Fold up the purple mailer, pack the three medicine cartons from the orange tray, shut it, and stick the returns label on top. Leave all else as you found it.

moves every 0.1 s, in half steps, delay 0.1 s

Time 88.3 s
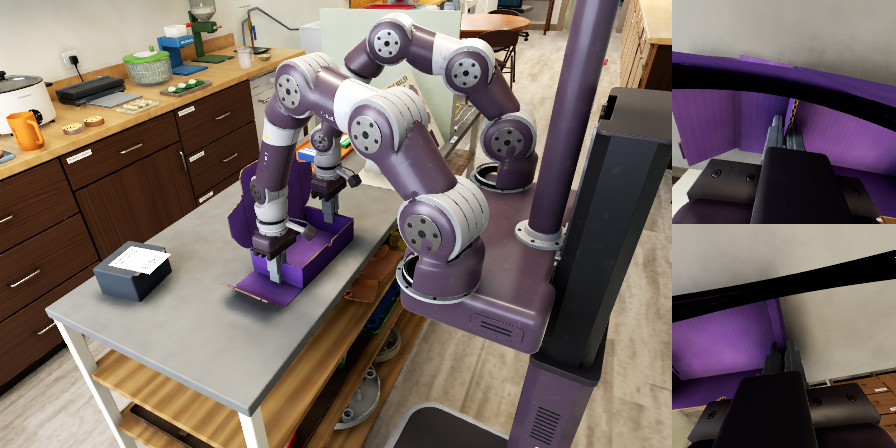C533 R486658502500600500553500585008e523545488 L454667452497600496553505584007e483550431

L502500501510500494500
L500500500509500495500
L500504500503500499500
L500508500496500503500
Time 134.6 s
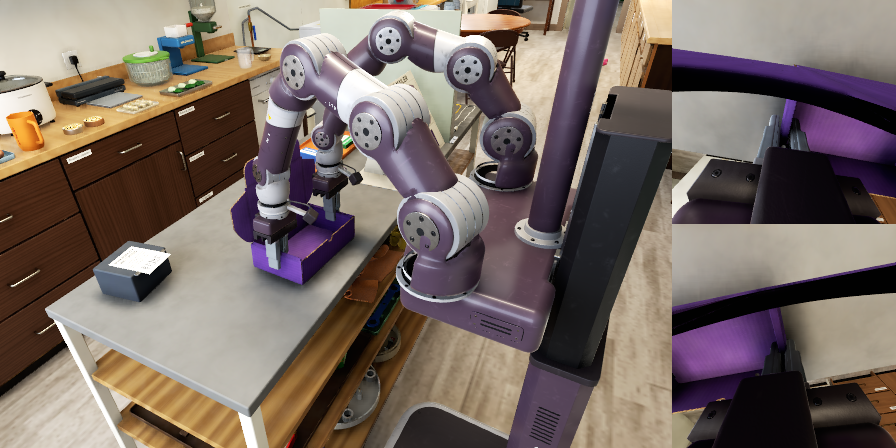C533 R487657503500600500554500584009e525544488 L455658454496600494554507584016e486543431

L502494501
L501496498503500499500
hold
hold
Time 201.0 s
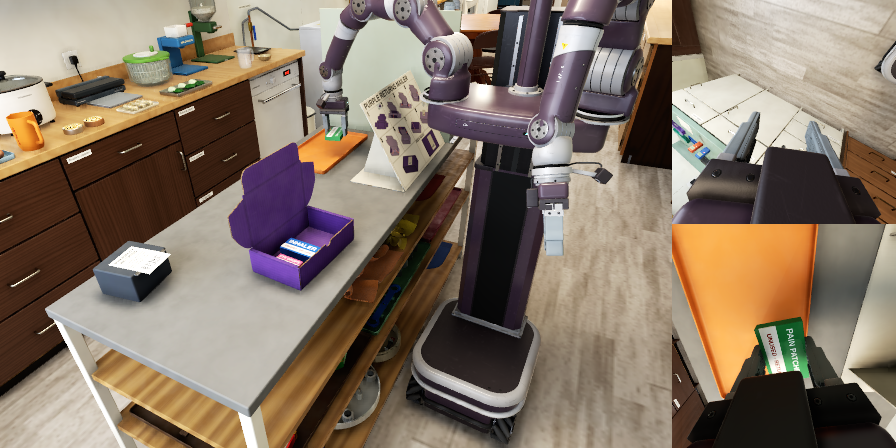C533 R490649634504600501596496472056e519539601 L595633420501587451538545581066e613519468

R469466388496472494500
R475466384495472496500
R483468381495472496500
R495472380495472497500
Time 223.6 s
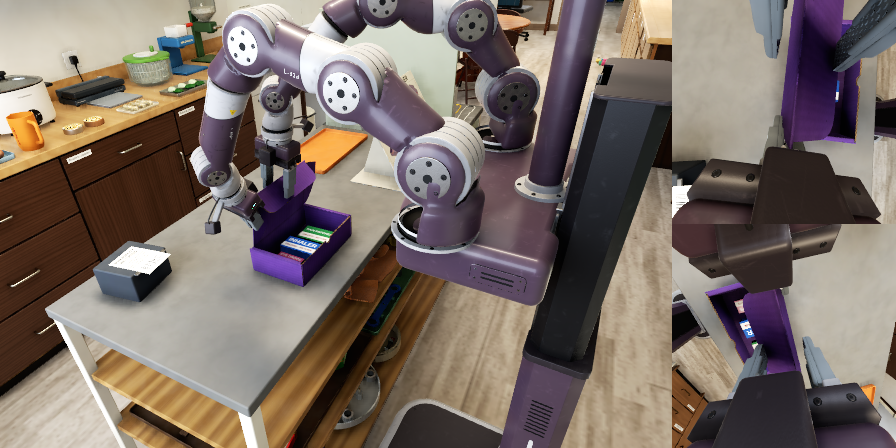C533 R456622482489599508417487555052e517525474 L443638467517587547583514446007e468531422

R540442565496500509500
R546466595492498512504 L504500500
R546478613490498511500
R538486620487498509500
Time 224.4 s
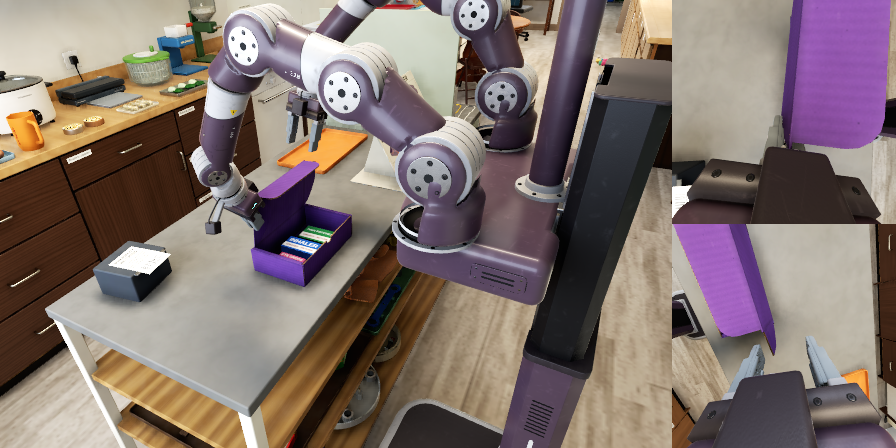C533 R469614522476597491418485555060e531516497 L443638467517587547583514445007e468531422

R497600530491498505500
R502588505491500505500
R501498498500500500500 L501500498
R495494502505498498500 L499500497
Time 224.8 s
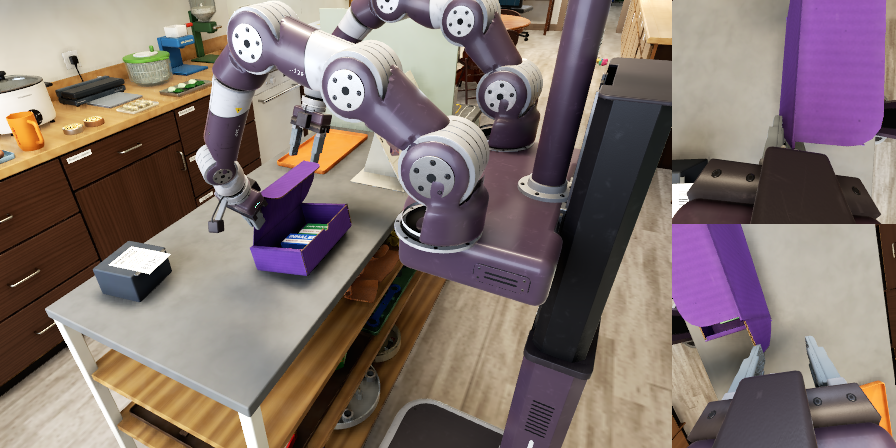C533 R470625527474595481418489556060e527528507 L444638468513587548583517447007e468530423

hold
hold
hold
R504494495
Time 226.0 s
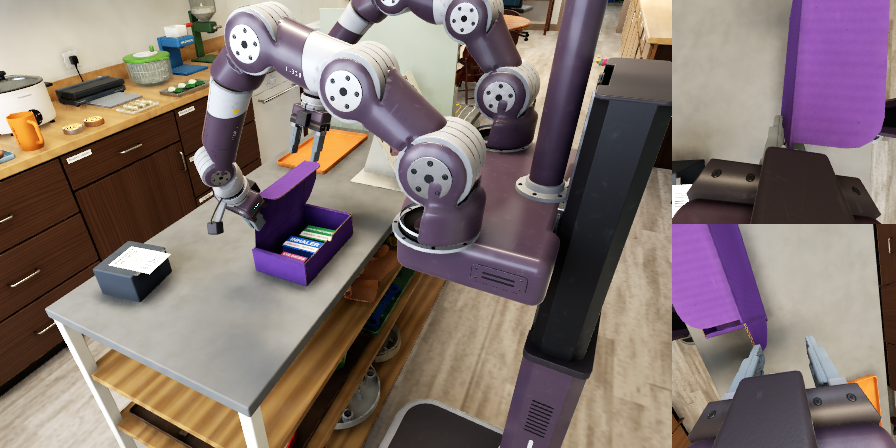C533 R469622526473596487418484555060e529524504 L444638467515587547583515446007e468530422

R501570503497498501500
R498544499
R511528490500500504500 L501500498500500500500
R517532484500500504500
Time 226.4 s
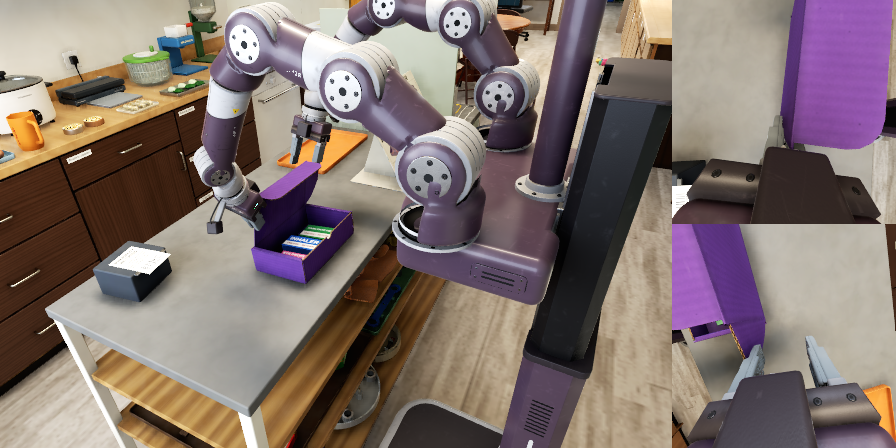C533 R469630527473595484418486555060e526530507 L444639467516587547583515446007e468530422

R517534479497498505500
R513534473495498506500
R509522467493498510500
R513504458490498513500
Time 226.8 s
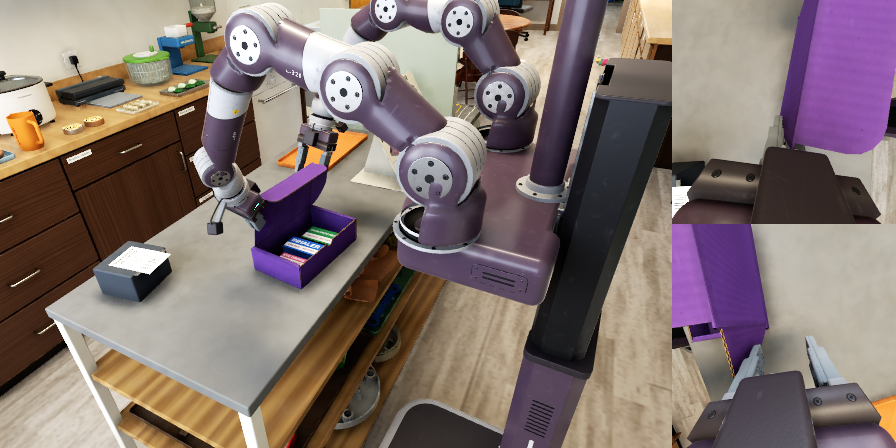C533 R472636522470593478418486555060e527532507 L444639467517586547582514445007e468531422

R514502451488498512500
R508504451486496511500
R495508454487498509500
R484506459491500505500
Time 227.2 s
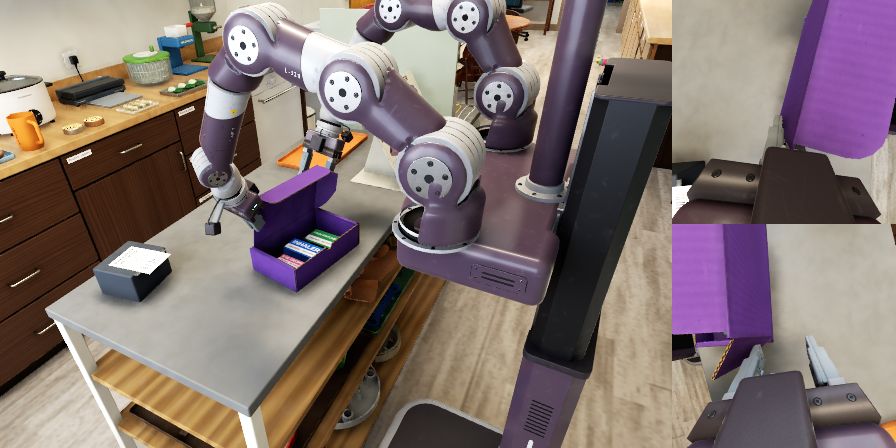C533 R474637514463588470417484554060e530532506 L444638466517587547581514444007e468530422

R478506463
R473504467 L504502506
R481502480
hold
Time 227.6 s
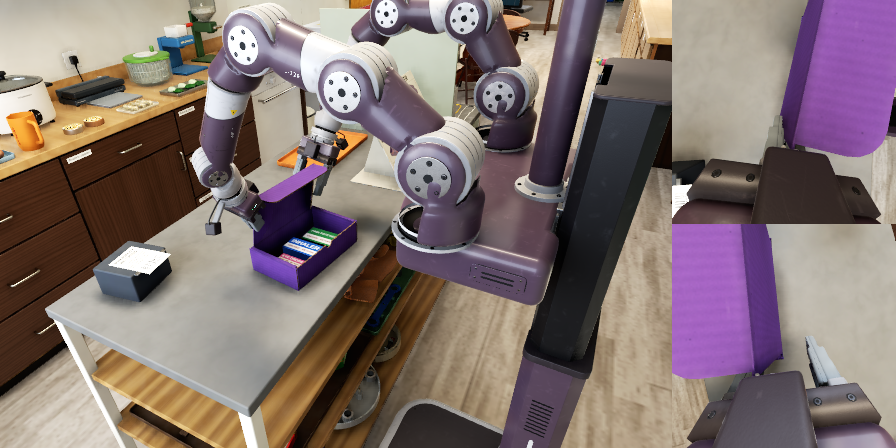C533 R469638507463587468417485554060e527534503 L443639467516587547582514445007e468531422

hold
hold
hold
hold
R501498498500500500460
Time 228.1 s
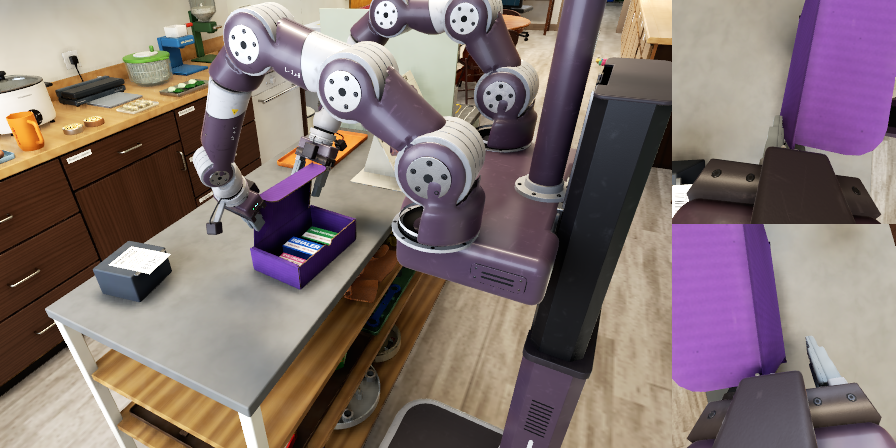C533 R469638507462587468418485555060e527534503 L444639467516587547583514446007e468530422

R501498498500500500460
R501498498499502502460
R501498498499502502470
R501498498500500500500
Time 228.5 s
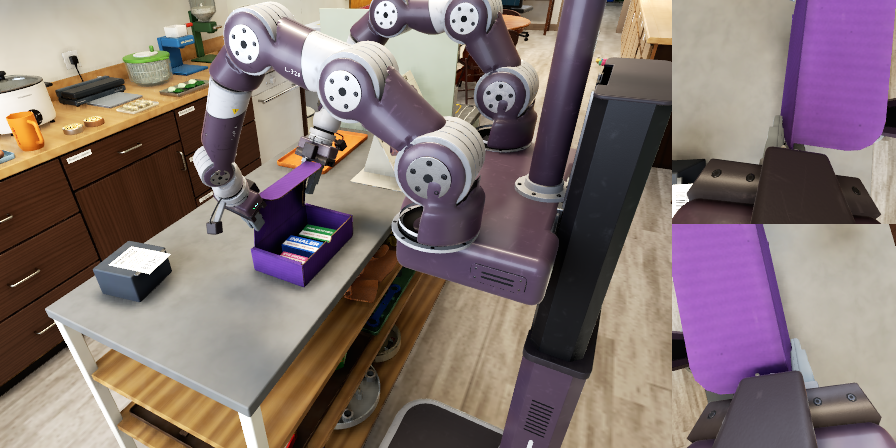C533 R468638507462587468418485555021e527534503 L444639467515587547583515446007e468530422

hold
hold
hold
R501498498500500500540 L503500499500500500540
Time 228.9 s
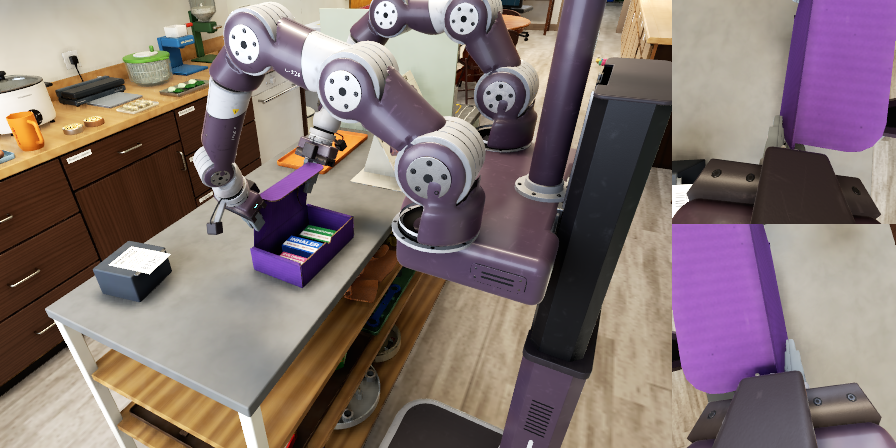C533 R469638507463587467418485555008e527534503 L444639467516587547583515446007e468530422

R501498498500500500540 L503500499500500500540
R503498499502500501524 L503500499500500500538
hold
hold
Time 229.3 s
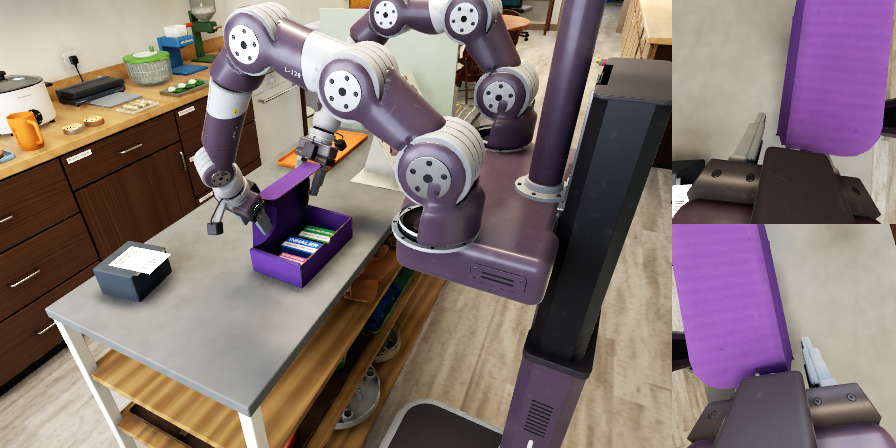C533 R469638507463587468418485554050e527534503 L444639467516587547583515446050e468530422

hold
R514496509499502502510 L499494484500500500509
R536488526 L492488456
R553474538507502494500 L485474438493500506500
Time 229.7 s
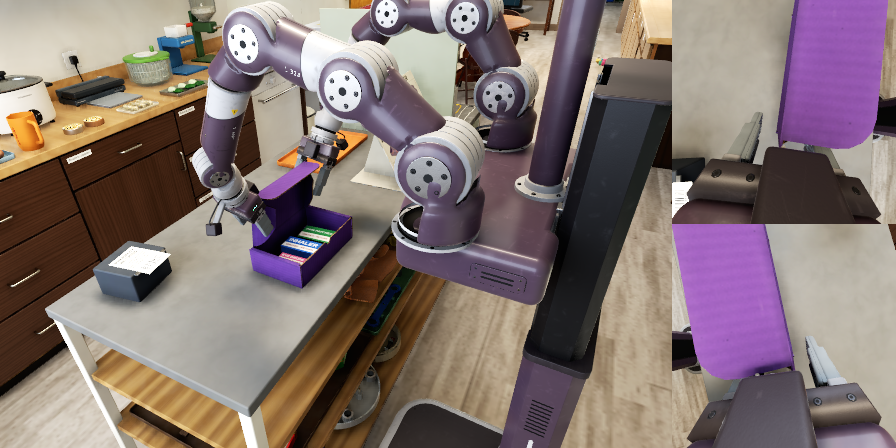C533 R470638508462587468418484555060e528533503 L443638465516587547583515446059e468530421

R555458544520502485500 L482458431478496514500
R540436537530504479506 L480456431470496512460
R517412524532506475500 L480466426468498502460
R490402498528506473500 L480480431472500493460
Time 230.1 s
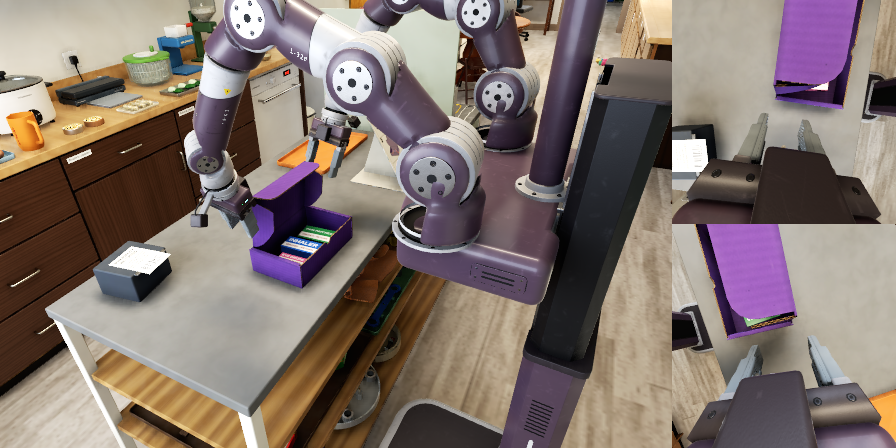C533 R480627517471594482418485555066e534523502 L439631450509594534583512445029e471521415

R465408466527506475500 L482486445477498493480
R447434435523504480500 L490492464485498495500
R435466409515502487500 L497496483492500498500
R431492394510500494500
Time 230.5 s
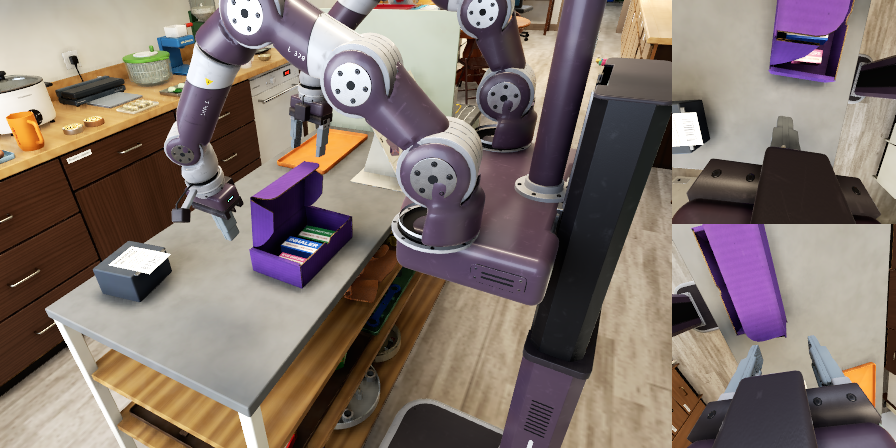C533 R472611508486599500418488556066e533512489 L436628440513597521584501445000e471519412

R431500390508500497500
R433500393505500498500
R435500398504498500500
R447500415504498500500
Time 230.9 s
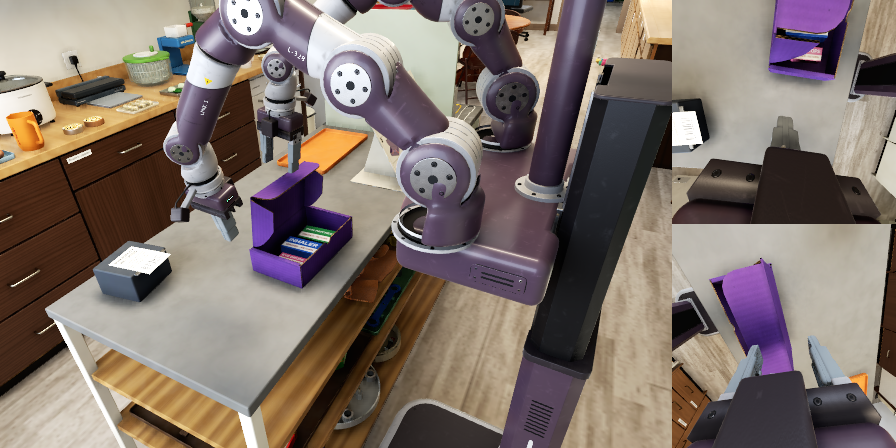C533 R457610485489599506418487556066e523516477 L436628440512597520584501445000e471519412

R467500444
R484500473
R497500492
hold
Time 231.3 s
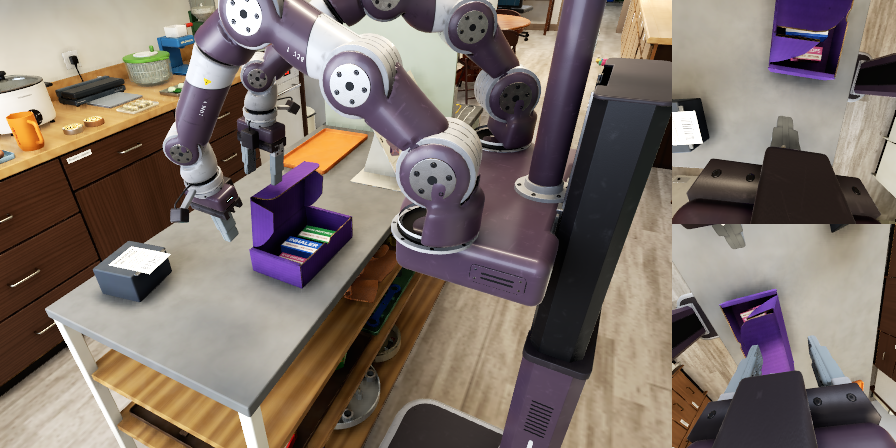C533 R450611475489599508418486555066e517521470 L436628440512597520584501445000e471519412

R503498499500500500500
R503498499
L503498499
L498512513504500497500
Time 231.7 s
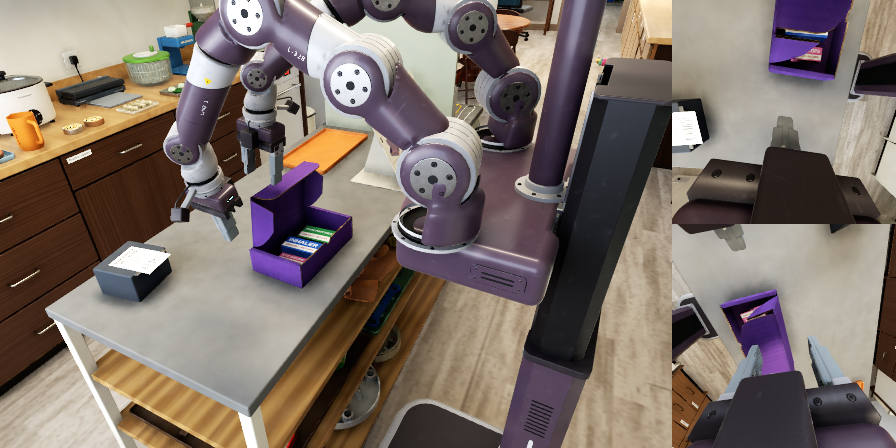C533 R450611475489599508418486555066e517521470 L436628440512597520584501445000e471519412

L493536534512498493500
R503508504497498496496 L485558555519498487500
R500526509492494489500 L480572566526496483500
R503538508489494486492 L479580572527496484500
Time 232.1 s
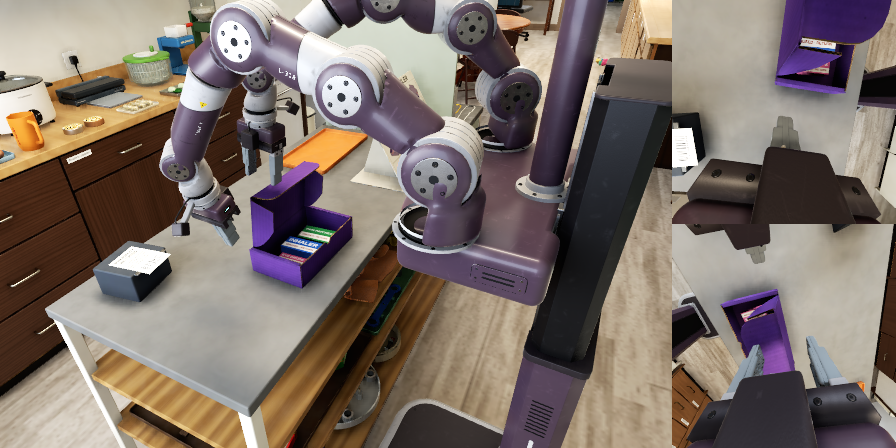C533 R450612475491599507417489554062e517522470 L433637448520594529584500446000e465528415

R512540499490498489500 L486584575525496485500
R526538488494500490490 L503576568518496491500
R536536480494500490500 L522562557511498496500
R544538477494500490500 L531542537
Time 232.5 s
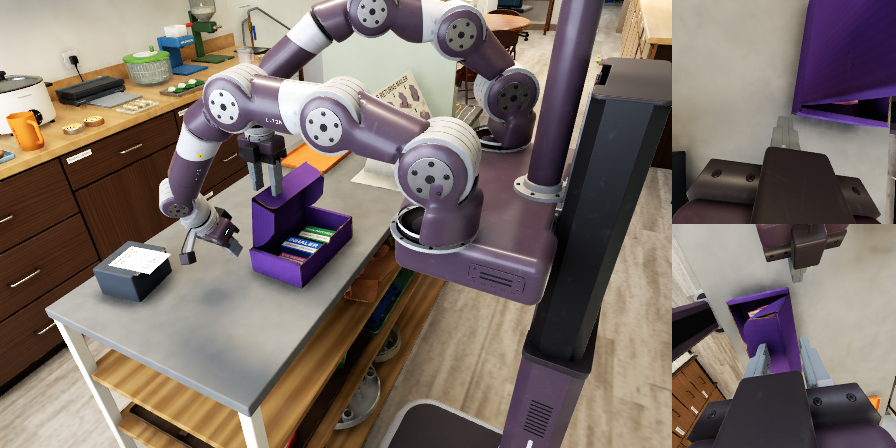C533 R452621474500600500415500553044e513528472 L431654463528586543585498447000e458551420

R545540475495500491500 L528520511
R542544478495500491510 L517504497501498503500
R534544481494500493500 L509498495
R527546486496500494515
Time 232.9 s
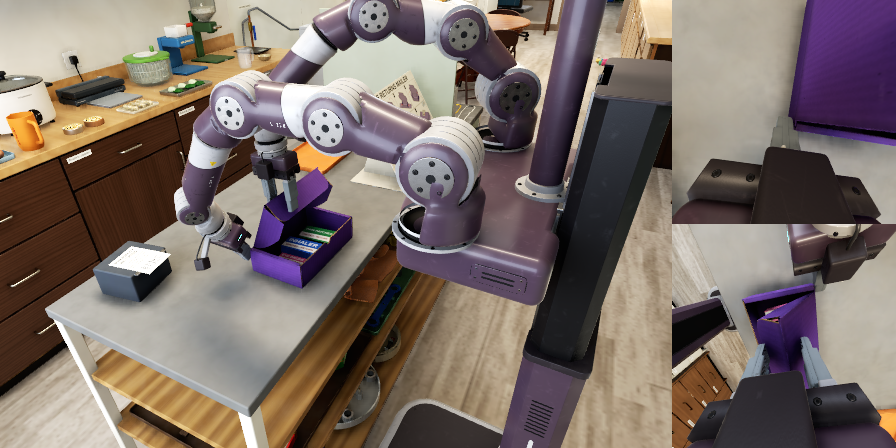C533 R461629469507600496415508553054e512530471 L436659465527586544585500448000e458554422

R520544490500500500500
R520542492506500510490
R521538492516500523494
R521534492520500532500
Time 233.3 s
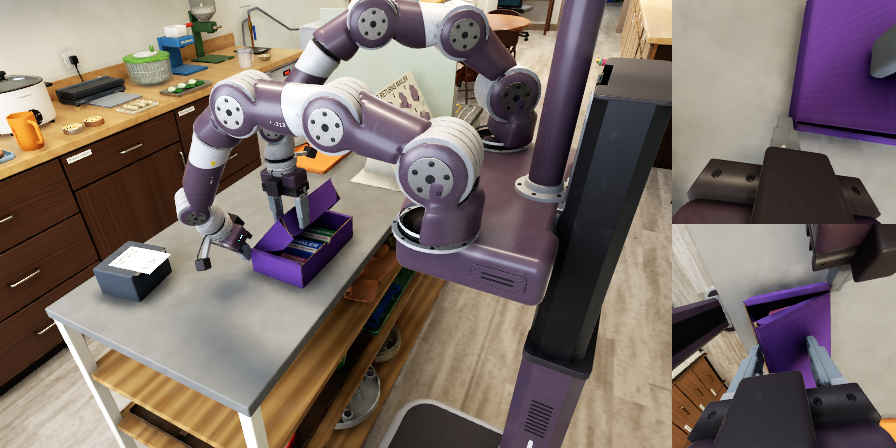C533 R464638467503600499415503553060e512533469 L436659465527586544585500448000e458554422

R518534495520500532500
R515532496518500528500
R512530494513500524494
R512526494511500519500
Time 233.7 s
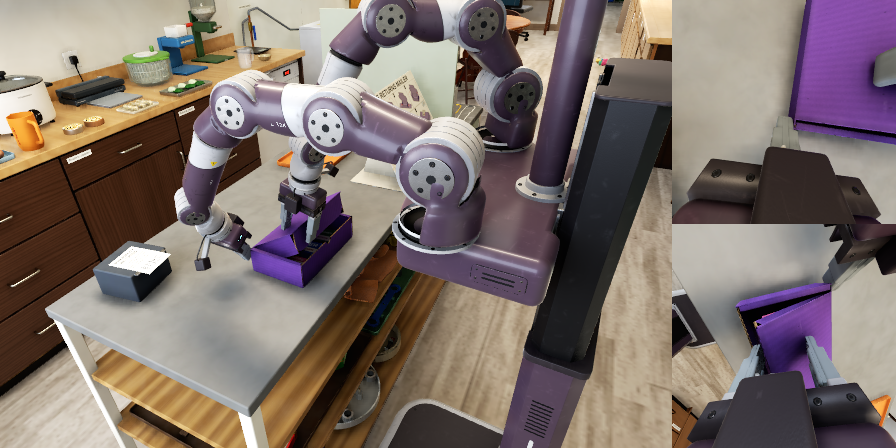C533 R467644465479597514418474551059e517531463 L436659465527586544585500448000e458554422

R509522495507500514500
R506516496503500508500
hold
R508508497492500489515
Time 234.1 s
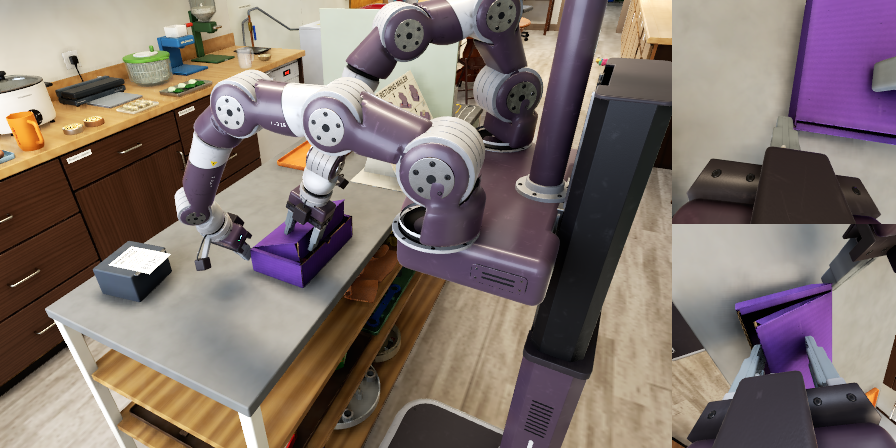C533 R468648465468593520421462549059e524537460 L436659465527586544585500448000e458554422

R514512493483500474500
R514514493483500474500
R508508497489500486500 L502498501
hold
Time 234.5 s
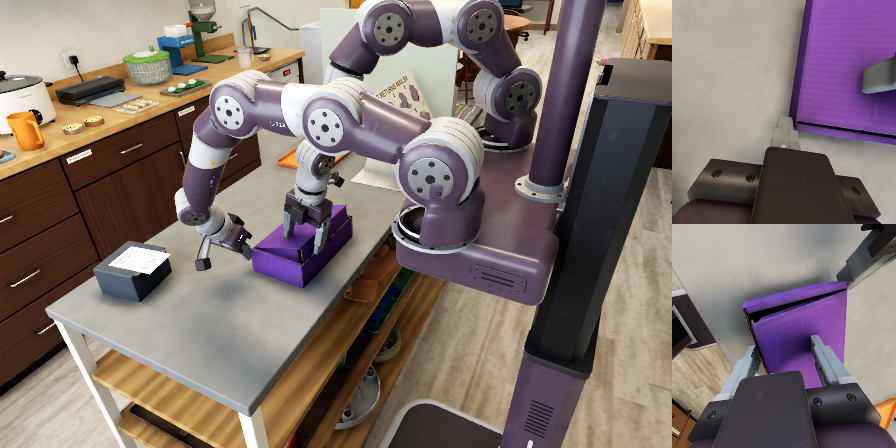C533 R469649463481597512417477551074e516534461 L436659465527586544585500448000e458554422

hold
hold
hold
hold
hold
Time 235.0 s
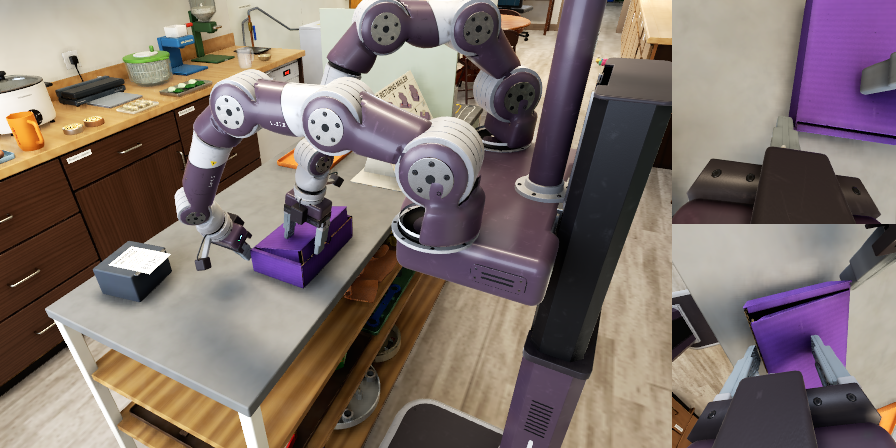C533 R470650463482598511417479551074e515534461 L436659465527586544585500448000e458554422

R504502500491500482497
R507506499481502466497
R508508497476502462500
R504506495476500466476
